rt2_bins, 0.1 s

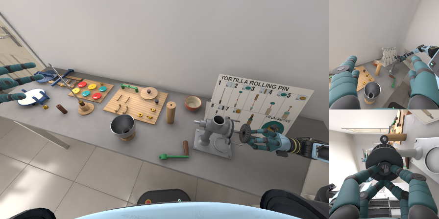R 325 -382 952, 29 96 -2, 0 -2 -100, 23, tips 18 -18 130, 19 21 131, -19 5 130, -19 -5 130. L 413 346 1231, 34 -94 -7, -90 -35 26, 112, tips 19 66 131, 19 -66 131, -19 -66 131, -19 66 131. Base. Camera 128 -6 1441, 61 -4 -79, -7 -100 0

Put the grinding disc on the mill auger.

0 128 128 128 128 128 128 236 128 128 128 128 128 128 128 128 128 128 128 128 128 128 128 128 128 128 0 128 128 128 128 128 128 128 128 128 128 128 128 128 128 128
